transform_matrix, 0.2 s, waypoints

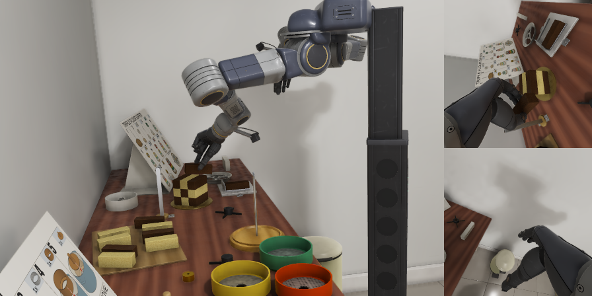R 319 -405 346, 12 5 -99, 29 -96 -2, 96, tips 15 -12 123, 21 106 124, 4 106 125, -13 107 122, -28 104 102. L 457 110 160, 49 31 -81, -53 85 0, 22, tips 15 -26 124, 24 -64 125, 7 -64 125, -10 -41 60, -21 -40 54. Base. Camera -161 1474 515, 36 -91 -20, -93 -35 -7
right matrix: 0.950 0.289 0.117 0.319 0.285 -0.957 0.051 -0.405 0.127 -0.016 -0.992 0.346; gripper: 0.096; thumb: 0.015 -0.012 0.123; index: 0.021 0.106 0.124; middle: 0.004 0.106 0.125; ring: -0.013 0.107 0.122; little: -0.028 0.104 0.102
left matrix: -0.690 -0.531 0.492 0.457 -0.433 0.847 0.308 0.110 -0.580 -0.001 -0.814 0.160; gripper: 0.022; thumb: 0.015 -0.026 0.124; index: 0.024 -0.064 0.125; middle: 0.007 -0.064 0.125; ring: -0.010 -0.041 0.060; little: -0.021 -0.040 0.054
base: 0.000 0.000 0.000

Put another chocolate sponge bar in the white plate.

right matrix: 0.950 0.289 0.118 0.319 0.285 -0.957 0.051 -0.405 0.128 -0.015 -0.992 0.346
left matrix: -0.694 -0.536 0.480 0.451 -0.441 0.844 0.306 0.057 -0.569 0.001 -0.822 0.168; gripper: 0.009; thumb: 0.016 -0.031 0.123; index: 0.023 -0.061 0.125; middle: 0.006 -0.062 0.124; ring: -0.010 -0.041 0.061; little: -0.020 -0.040 0.055
base: -0.001 0.000 0.000
